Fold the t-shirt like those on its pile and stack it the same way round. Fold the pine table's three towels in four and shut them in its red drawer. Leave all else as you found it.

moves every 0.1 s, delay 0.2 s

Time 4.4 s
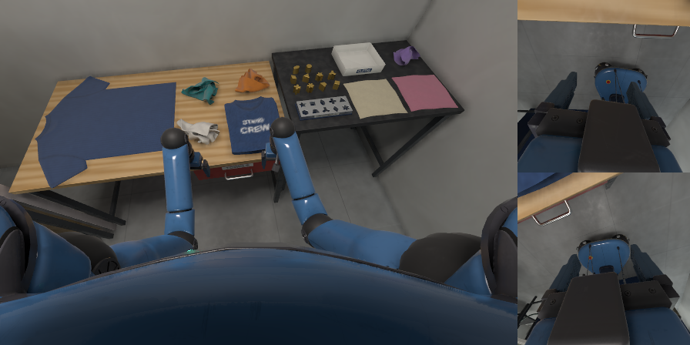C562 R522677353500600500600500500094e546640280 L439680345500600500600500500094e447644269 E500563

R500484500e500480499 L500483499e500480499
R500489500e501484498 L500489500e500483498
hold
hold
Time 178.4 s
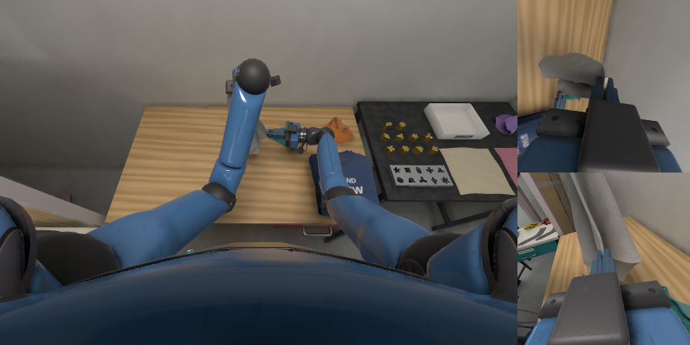C562 R512667387404517521521501598003e562633298 L485614387474574562500436577007e475628300 E500563

hold
hold
hold
hold
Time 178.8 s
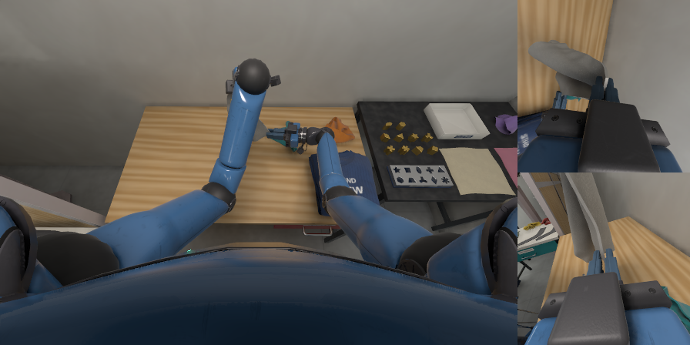C562 R512667387404517521521501598025e562633298 L485614387474574562500436577007e475628300 E500563

hold
R500499500500500500530
hold
hold
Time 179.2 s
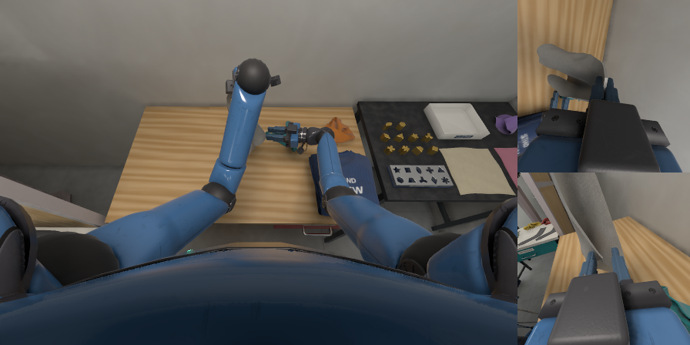C562 R512667387404517521521501598037e562633298 L485614387474574562500436577007e475628300 E500563

R500500499
hold
hold
hold
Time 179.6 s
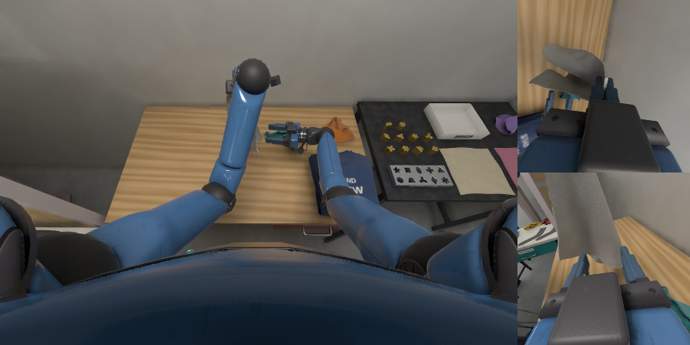C562 R512667387404517521521501598060e562633298 L485614387474574562500436577007e475628300 E500563

hold
hold
hold
hold
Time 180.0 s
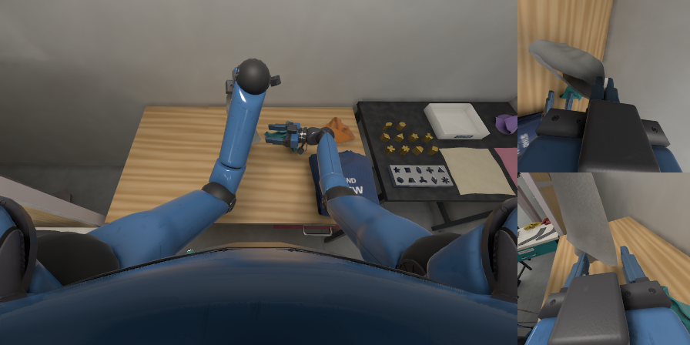C562 R512667387404517521521501598060e562633298 L485614387474574562500436577007e475628300 E500563

hold
hold
hold
hold
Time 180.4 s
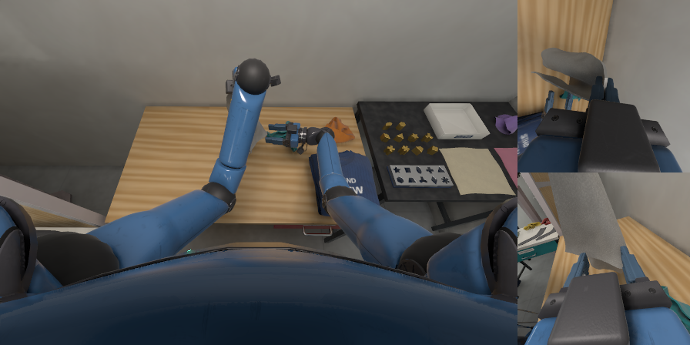C562 R512667387404517521521501598060e562633298 L485614387474574562500436577007e475628300 E500563

hold
hold
hold
hold
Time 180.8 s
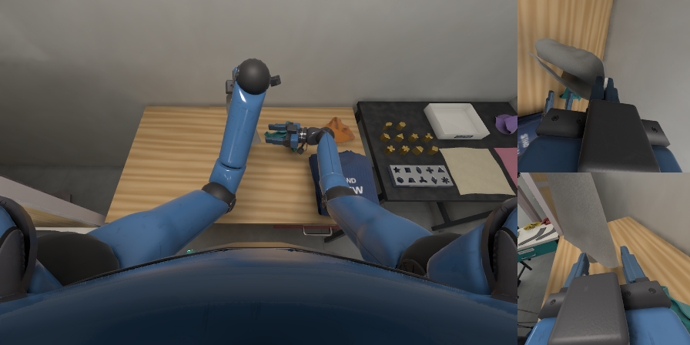C562 R512667387404517521521501598060e562633298 L485614387474574562500436577007e475628300 E500563

hold
hold
hold
hold
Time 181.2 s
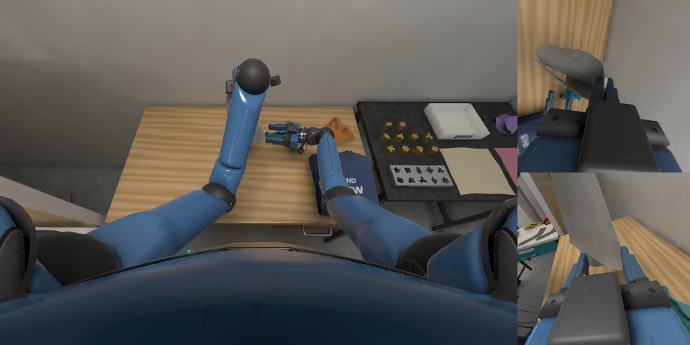C562 R512667387404517521521501598060e562633298 L485614387474574562500436577007e475628300 E500563

hold
hold
hold
hold
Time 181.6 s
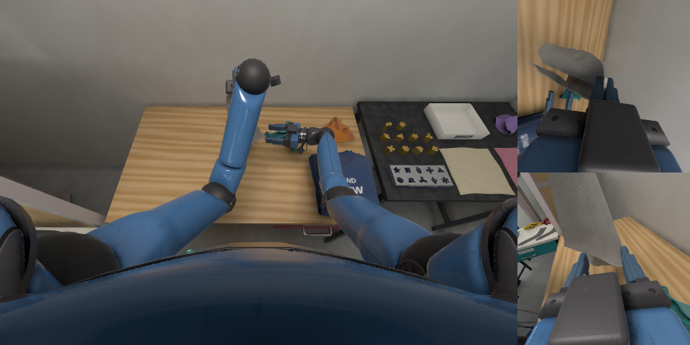C562 R512667387404517521521501598060e562633298 L485614387474574562500436577007e475628300 E500563

hold
hold
hold
hold
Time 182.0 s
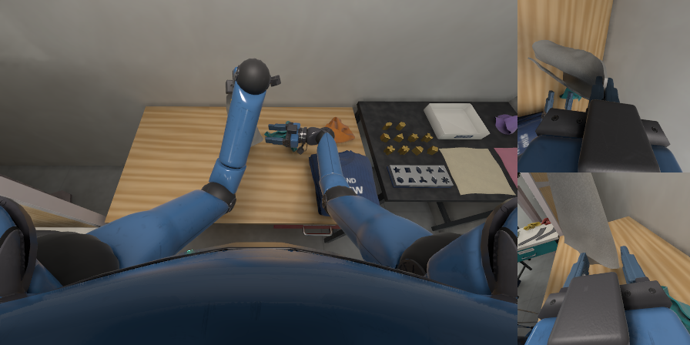C562 R512667387404517521521501598060e562633298 L485614387474574562500436577007e475628300 E500563

hold
hold
hold
hold
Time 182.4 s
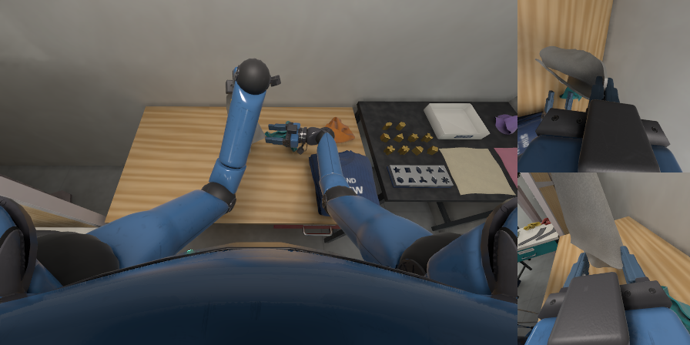C562 R512667387404517521521501598060e562633298 L485614387474574562500436577007e475628300 E500563

hold
hold
hold
hold
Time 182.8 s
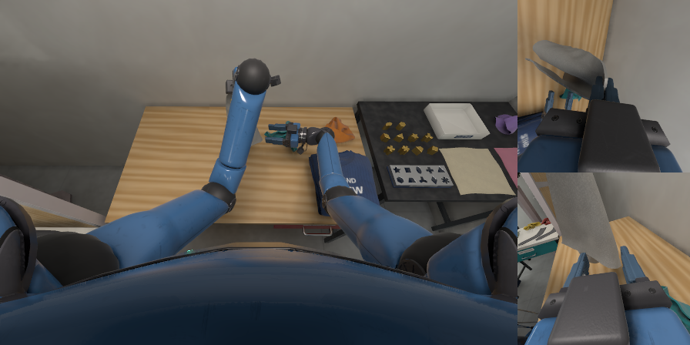C562 R512667387404517521521501598060e562633298 L485614387474574562500436577007e475628300 E500563

hold
hold
hold
hold
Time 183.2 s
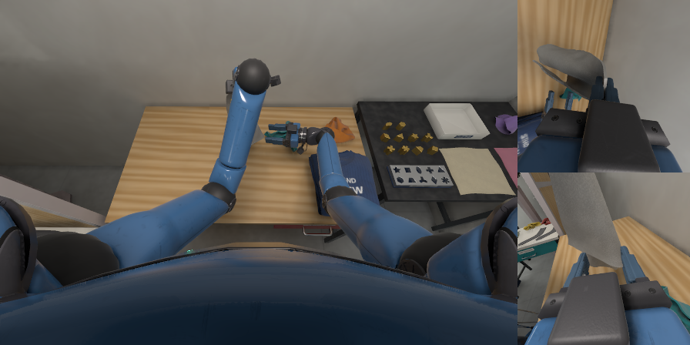C562 R512667387404517521521501598060e562633298 L485614387474574562500436577007e475628300 E500563

hold
hold
hold
hold
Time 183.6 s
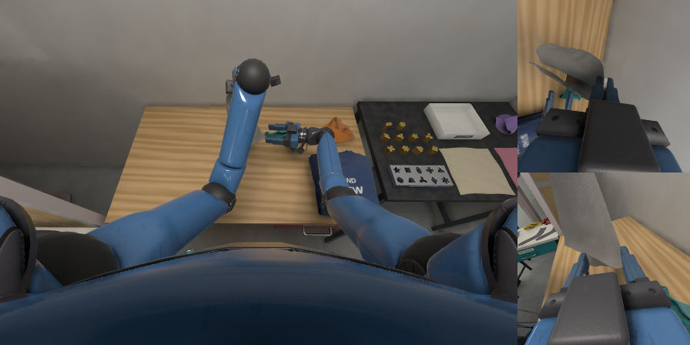C562 R512667387404517521521501598060e562633298 L485614387474574562500436577007e475628300 E500563

hold
hold
hold
hold
